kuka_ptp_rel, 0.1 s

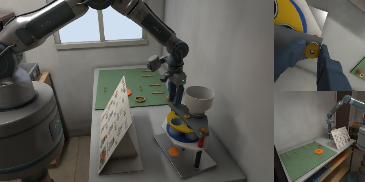R joints -5 55 76 0 48 -9, 694 57 223, 0 0 -100, -24 97 0, 27. Torso joints 371. Base. Camera 416 -740 733, 12 87 -49, 99 -14 -1

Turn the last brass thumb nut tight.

PTP_REL {A1 0.09, A2 0.29, A3 -0.63, A4 0.08, A5 0.36, A6 8.35}
GRIP(23.6)
